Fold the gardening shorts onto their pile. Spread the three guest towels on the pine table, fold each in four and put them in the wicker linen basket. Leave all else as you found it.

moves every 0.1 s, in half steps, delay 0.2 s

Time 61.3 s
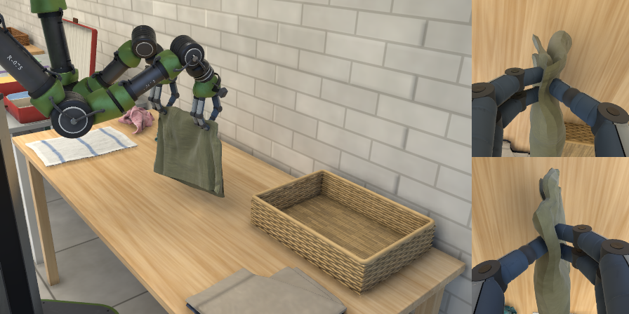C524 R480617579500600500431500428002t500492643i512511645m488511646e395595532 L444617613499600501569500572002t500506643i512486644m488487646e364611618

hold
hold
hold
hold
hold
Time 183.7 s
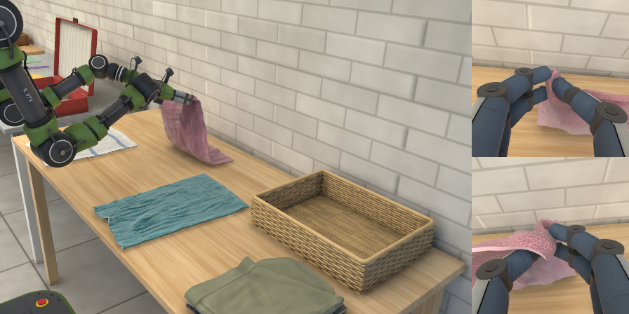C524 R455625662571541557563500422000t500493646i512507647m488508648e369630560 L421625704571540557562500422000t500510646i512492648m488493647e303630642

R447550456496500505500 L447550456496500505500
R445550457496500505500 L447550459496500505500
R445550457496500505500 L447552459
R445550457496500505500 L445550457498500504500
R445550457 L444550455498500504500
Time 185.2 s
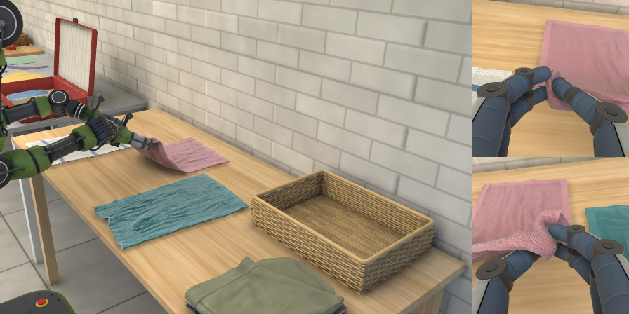C524 R421658634568549555563501422000t500493646i512507647m488508648e337632527 L387658677568550554563500422000t500510646i512492648m488493647e265632617

R440540453 L440542453
R443538454 L442538455499500503500
R444536455498500501500 L445536457499500503500
R449534459 L449532459
R453530461 L454530463498500501500
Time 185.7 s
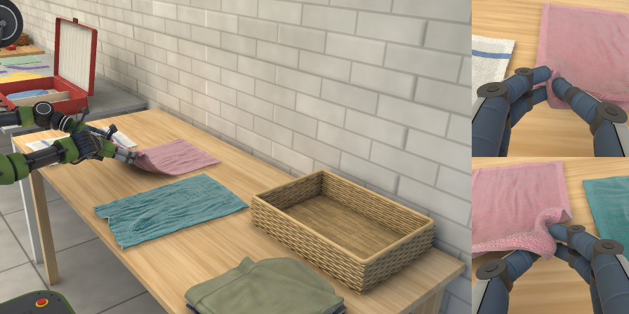C524 R407668624567551554562500422000t500493646i512507647m488508648e328627513 L373668666567551554563500422000t500510646i512492648m488493647e249627610

R458528465498502501500 L456528466498500501500
R460524469 L461524470
R465520473 L465520473
R469518475 L469518475498500501500
R474514479499498503500 L474514479
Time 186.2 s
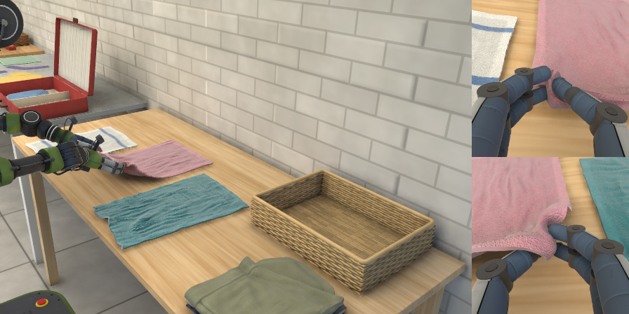C524 R399674617567552553562500421000t500493646i512507647m488508648e325623506 L365674660567552553563500422000t500510646i512492648m488493647e242623609

R479510483 L479512483499500503500
R486506490 L486506490
R494502494500500500500
hold
L500498500
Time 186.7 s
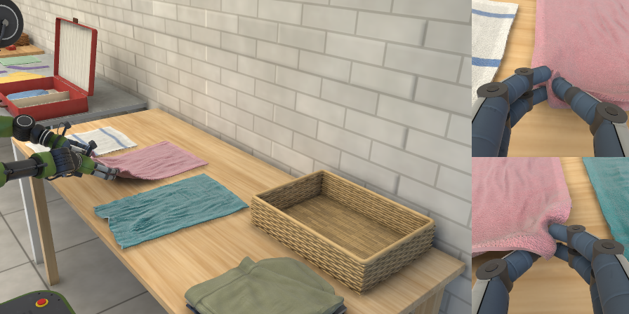C524 R394677613566553553563500422000t500493646i512507647m488508648e324620500 L360677656566553553563500422000t500510646i512492648m488493647e236620609

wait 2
R495500496t500524485i500482490m500480489 L493500497t500473485i500521489m500519490
R489500490t500506494i500497496m500495495 L487502492t500491493i500505495m500504496
R486502485t500485499i500515499m500513498 L482504488t500512498i500487498m500486499
R485502484t500478500i500521500m500520499 L481504489t500519499i500481499m500480500
R486502483t500475502i500523501m500523501 L479504490t500522500i500478500m500478500
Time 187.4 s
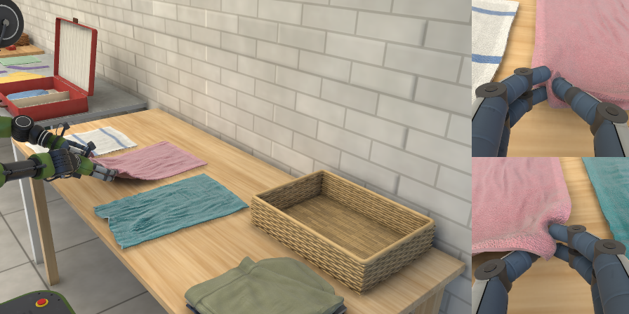C524 R393677612566553553562500422000t500493644i512508646m488508646e324620500 L359677655566553553563500422001t500510645i512491647m488492646e236620609

R489502479t500486501i500513501m500513501 L477502491t500513501i500487501m500486501
R489502476t500496500i500504500 L477502491t500504500i500495500m500495500
R491502475t500501500m500500501 L476502492
R491502475i500499500m500499500 L474502493t500499500i500501500m500501500
R491502475m500499500 L475502495
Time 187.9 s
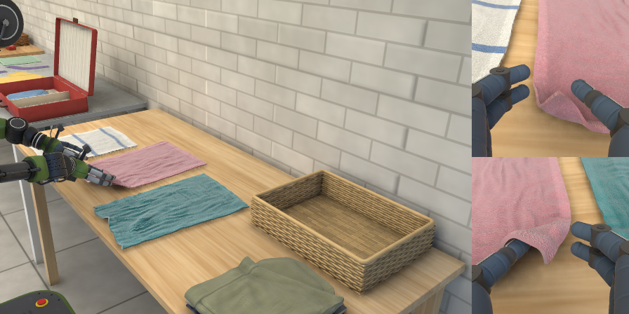C524 R390678607566553553562500422041t500470645i512529646m488529647e322617496 L354678653566553553563500422042t500530645i512471647m488471647e231617607

R491502475 L477502494
R490502473498500501500 L477502494
R488498474496500505500 L477496491495502503500
R486492475494500509500 L476492489493502507500
R486488475490500511500 L475488488490500511500
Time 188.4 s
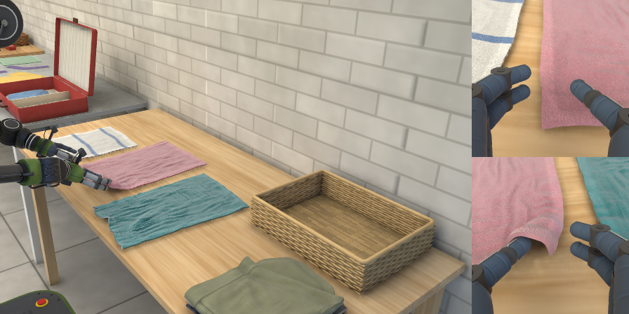C524 R388679602566554553562500422040t500471645i512528646m488528647e317614494 L349679651566553553562500422040t500529645i512472647m488472647e229614604

R486486475489500512500 L474488486492500513500
R485488477489500512500 L474488486490500514500
R485488477492500513500 L475488488490500511500
R489492483494500509500 L485490491494500509500
L492494496
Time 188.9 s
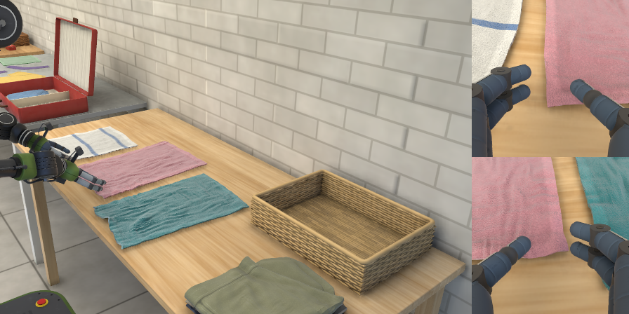C524 R385677596561562549562500422040t500471645i512528646m488528647e311611493 L343677648561562548562500422040t500529645i512472647m488472647e226611600

hold
L501498502
hold
hold
hold
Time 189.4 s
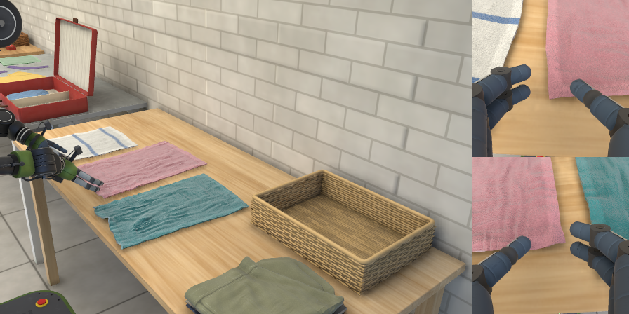C524 R384677595560564548562500422040t500471645i512528646m488528647e309610493 L342677648560564548562500422040t500529645i512472647m488472647e225610600

hold
R501498502 L501498502
R502498503
hold
L503500501
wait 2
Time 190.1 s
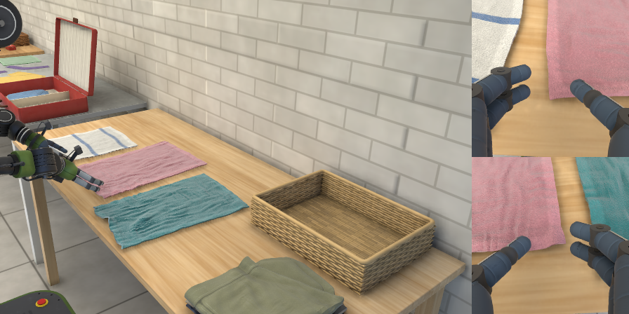C524 R384677595560564548562500422040t500471645i512528646m488528647e310610493 L342677648560564548562500422040t500529645i512472647m488472647e225610599

hold
B504499500
B516495500
B531491500
B542488501
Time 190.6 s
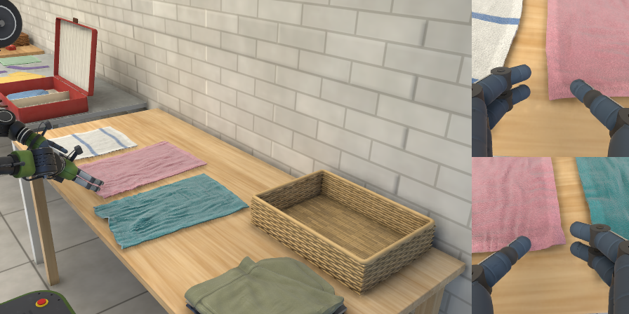C524 R385676596560564548562500422040t500471645i512528646m488528647e312610494 L343677648560564548562500422040t500529645i512472647m488472647e228610601

B545487501
B540489501
B527493500
hold
hold
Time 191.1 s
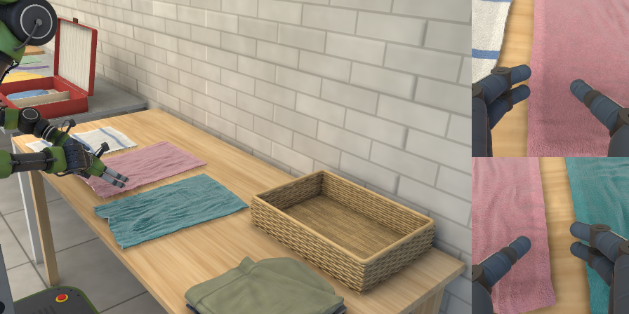C524 R407677605559565548563500422040t500471645i512528646m488528647e332610503 L365677658559565548562501422040t500529645i512472647m488472647e247610609

hold
L497496499
hold
hold
hold
